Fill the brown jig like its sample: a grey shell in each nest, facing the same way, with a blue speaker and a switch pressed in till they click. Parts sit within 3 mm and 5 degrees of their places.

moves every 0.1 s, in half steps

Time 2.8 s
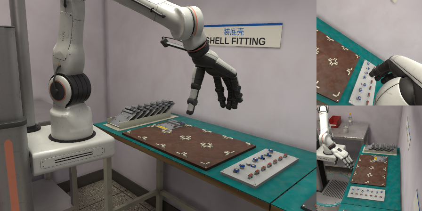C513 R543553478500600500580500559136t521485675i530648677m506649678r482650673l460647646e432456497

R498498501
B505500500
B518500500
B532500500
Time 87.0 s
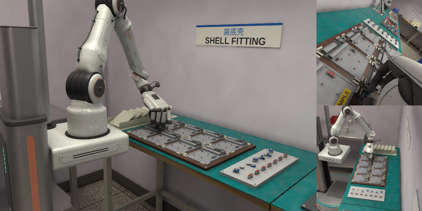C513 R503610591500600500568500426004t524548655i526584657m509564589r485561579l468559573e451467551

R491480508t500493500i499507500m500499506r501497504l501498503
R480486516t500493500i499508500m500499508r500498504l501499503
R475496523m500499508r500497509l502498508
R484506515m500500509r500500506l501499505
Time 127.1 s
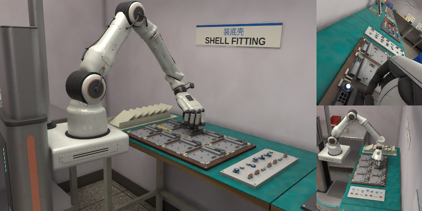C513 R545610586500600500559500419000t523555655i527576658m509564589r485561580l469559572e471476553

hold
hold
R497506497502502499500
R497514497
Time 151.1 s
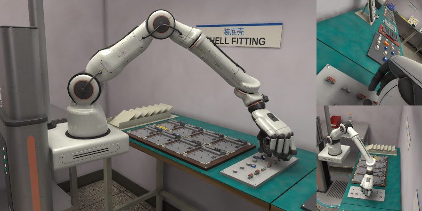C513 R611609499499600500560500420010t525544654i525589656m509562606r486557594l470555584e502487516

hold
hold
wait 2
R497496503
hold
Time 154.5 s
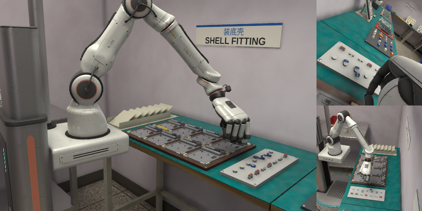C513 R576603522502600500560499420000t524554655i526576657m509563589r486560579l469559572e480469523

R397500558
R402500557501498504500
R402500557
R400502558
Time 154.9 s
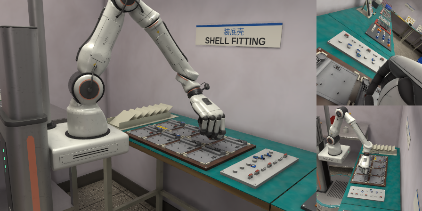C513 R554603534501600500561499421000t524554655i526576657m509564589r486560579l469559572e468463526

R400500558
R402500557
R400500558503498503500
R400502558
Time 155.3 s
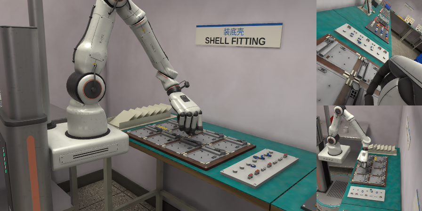C513 R533602546502600500561499421000t524554655i526576657m509564589r486560579l469559572e457460528

R402504557
R412514551
R425526543
R455534527
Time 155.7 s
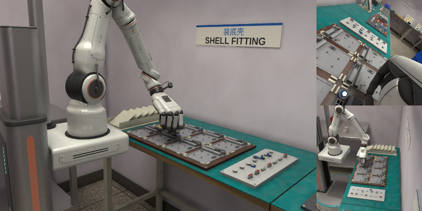C513 R515606556502600500561499421000t524554655i526576657m509564589r486560579l469559572e451459531

R480536511
R494524502
hold
hold
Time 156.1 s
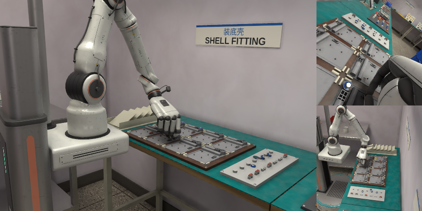C513 R514610557500600500561500421000t524554655i526576657m509564589r486560579l469559572e453461535

hold
hold
hold
R500500497
R502502496
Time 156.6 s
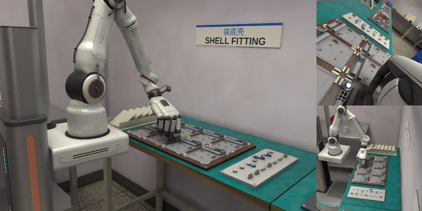C513 R514610557500600500561500421000t524554655i526576657m509564589r486560579l469559572e453461534

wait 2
R500498500
hold
R500500500
R499504498499504498500
R499508498499506498500
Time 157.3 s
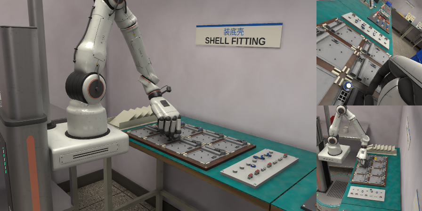C513 R514611557500600500561500420000t524554655i526576657m509564589r486560579l469559572e454461535

R500510497
R502508499500502500500
R500508500
hold
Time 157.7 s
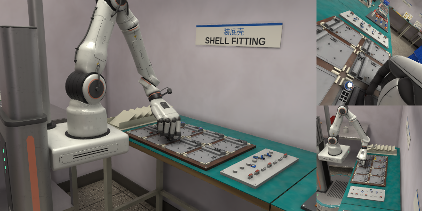C513 R514613557501600500559499419000t524554655i526576657m509564589r486560579l469559572e455462537

R499502498
hold
hold
Rt502510495i502490495
R500500497t500500499i500499500
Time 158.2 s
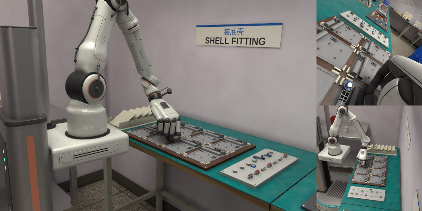C513 R514613557501600500559499419000t524554655i526576657m509564589r486560579l469559572e455462537

Rt500499500i500501500
Rt500498500i500502500
Rt500497500i500503500
R500496500t500496500i499503500
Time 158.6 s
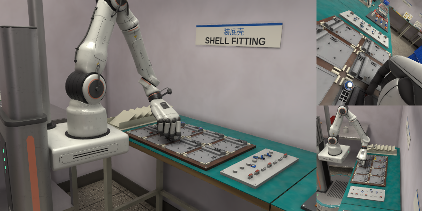C513 R514613557501600500559499419000t524552655i526578657m509564589r486560579l469559572e455462537

R495484504t500492500i498510500m500499506r500500504l501498505
R492474509t501492500i499510499m500499508r500498505l500498504
R484482518t500495500m499501510r500498510l501497508
R479496525501500502500m499500509r500498507l500499504
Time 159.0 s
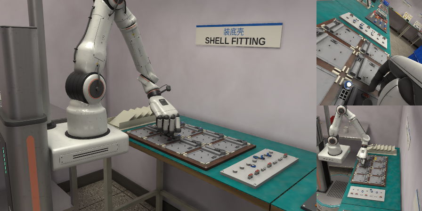C513 R512610559501600500559499419010t524544655i525588656m509563597r486558585l469557577e453461536

R485508517m500499508r500500505
R495514504r500500503l501500502
R499522498m500500503r500500503l501500502
R500528497t501501500l501500502
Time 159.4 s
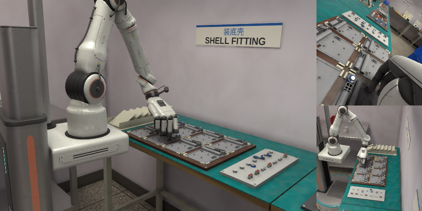C513 R511612561500600500559500419009t524544655i526587654m509562604r486558591l470556581e454462539

R499538498r500499502l500500503
R499544498i498504505m500500501r500499502
R498520501i498505509
R496490501i497507512l501499501
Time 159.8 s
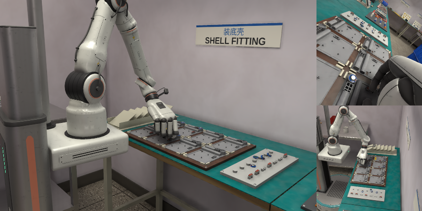C513 R511613561503600500558498419007t525545655i526585650m509562605r486557594l469556584e454463540

R489476496i497508511
R486474489i498507507
R491480489i499503502
Ri501498497
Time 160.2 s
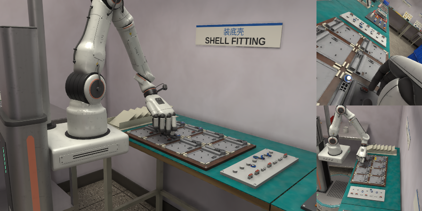C513 R509609560501600500559500419011t525545655i524593662m509562606r486557594l470555584e450460535

Ri501496495
R500500500
R500496500t500498500i500501498
R505482496500498500500t500495500i500504499
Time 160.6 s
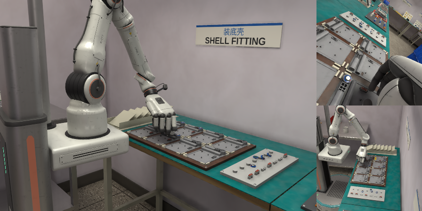C513 R509608560500600500559500419010t525545655i525590657m509562606r486557594l470555584e450460534

R514470491501494502500
R537472482503484503500
R560482472505476503500
R576490464505470503500
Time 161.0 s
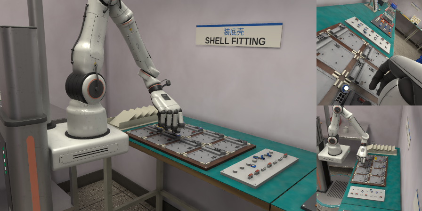C513 R516603557497600502567504426016t525540655i525593656m509562606r486557594l470555584e448458527

R585494462504468505500
R588498462504466507500
R588498462504466507500
R586498460505466506500
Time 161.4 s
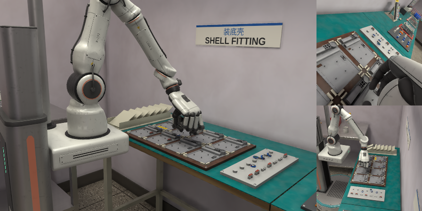C513 R534603549489599505583511446016t525540655i525593656m509562606r486557594l470555584e453458523

R588498462505466506500
R582498464505468506500
R579500467505470506500
R574498468505472506500
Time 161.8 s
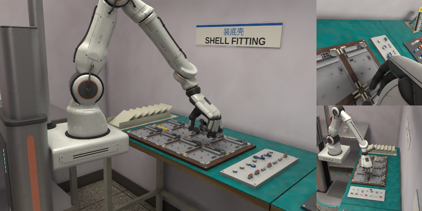C513 R552603542481598505593520468016t525540655i525593656m509562606r486557594l470555584e462461520

R570498469507474505500
R567498471508474504500
R563498472507476502500
R561498474508476501500
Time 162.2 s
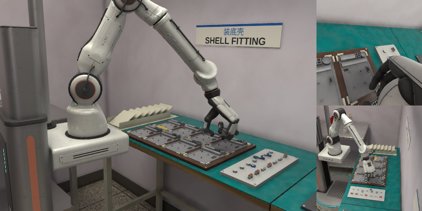C513 R565603537475597506596525486016t525540655i525593656m509562606r486557594l470555584e473465518

R561498471510476500500
R563498469510476500500
R566498470513474500500
R570500469514472499500
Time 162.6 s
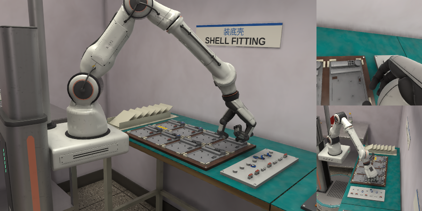C513 R580603530472596508596527509016t525540655i525593656m509562606r486557594l470555584e484471513

R576500466515470496500
R579500464516468495500
R579498464516468495500
R579500464516468495500
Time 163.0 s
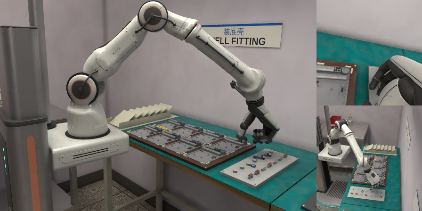C513 R598603523472595511591523534016t525540655i525593656m509562606r486557594l470555584e498483506

R576502466515470496500
R570512469513472497500
R561524474510476500500
R542534481507484499500
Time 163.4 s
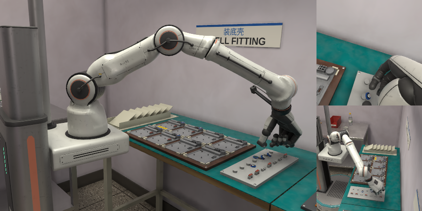C513 R613605517470595513581518555016t525540655i525593656m509562606r486557594l470555584e512504499

R521538491504492499500
R506526498502498499500
R500512500
hold
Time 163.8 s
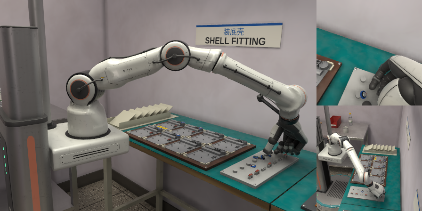C513 R616611515469594513579517559016t525540655i525593656m509562606r486557594l470555584e516513497

hold
hold
hold
hold
R495496504
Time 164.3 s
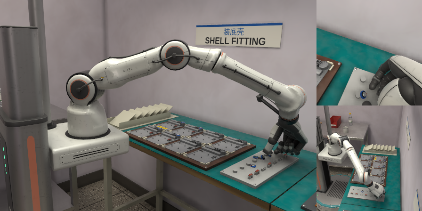C513 R616611515470594513579517558016t525540655i525593656m509562606r486557594l470555584e516512497

hold
hold
hold
R497500503t500506500i500498500
R495502507t500507500i500496501
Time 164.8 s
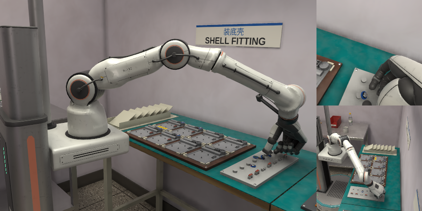C513 R616611516470594513579517558013t525542655i525593656m509562606r486557594l470555584e515512498

R495506509
R495506509499498498500i500495500
R494506508
R494502505t500496500i500499500
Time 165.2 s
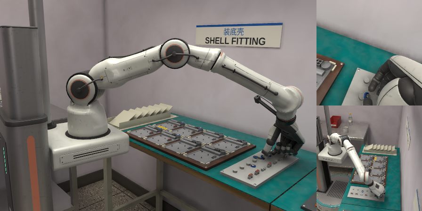C513 R615613518470595513579517559007t525547655i525588657m509562605r486557594l470555584e515511499

R495502504t500502498i501495498m500500498r500501498l500501499
R497500503t499500500i500498500m499500500r499500500l500500501
Rt500504499i501495498m500500499r500500499l500500499
R497498500t501510497i502490496m500500496r500500496l500501497
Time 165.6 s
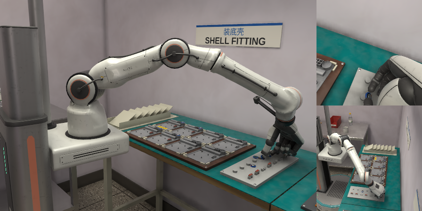C513 R615614518470595513579517559005t524547654i525585656m509562604r486557594l470555584e515511499

Rt500500501i500501500m500500501r500500501l500500501
Rr500500502l500500502
Ri499502502r500500503
Rt500502499i500497500m500501500r500500499l501500499
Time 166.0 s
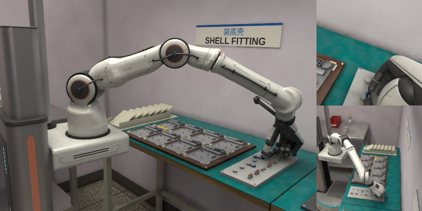C513 R615614518470595513579517559005t524547655i525586657m509562605r486557594l469556585e515511499

Rt500505498i500495498m500500496r500500496l501500496
Rt501506498i501494498m500500495r500500496
Rt500503499i500496499m500500495r500500496l501500496
Rt501504499i501496499m500500495r500500496l501501496
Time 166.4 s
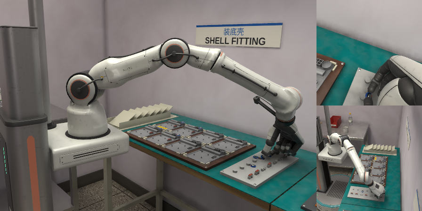C513 R615614518470595513579517559003t524549655i525583656m509562600r486557589l470556580e515511499

Rt501505498i501495498m500500496r500500496
Rt501506498m500500496r500501496l500501497
Rt501507497i501494497m500500496r500501496l500501497
Rt501508497m500500496r500501496l500501497
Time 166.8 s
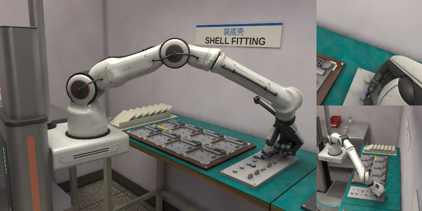C513 R615614518470595513579517559002t525549655i526583656m509562595r486557585l470557576e515511499

R498490501i501493497m500501496r499501497l500501497
R498478501m500501497r499501497
R495460507499506498500t501508496m500501497r499502498l500501498
R487444516496512498500m500501498r500502498l500501498
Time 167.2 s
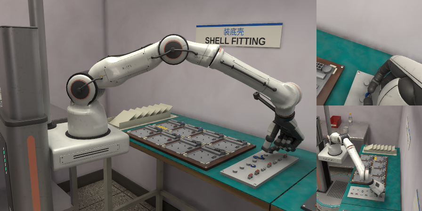C513 R615608519471595513581517556003t525549655i525583656m509563590r486559581l469559573e514508499

R477446526493520498500t501509496i502492497
R471462537492526499500t501510495i502491496r500502498
R466480543489530499500
R463488546489532499500
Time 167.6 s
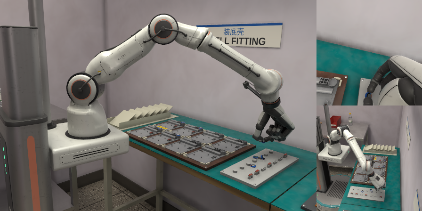C513 R609602527474596513591519537003t525549655i526583657m509564589r486561579l469559572e505491505

R463494546487532497500
R464496545487532497500
R463496546487532497500
R463496546489532499500
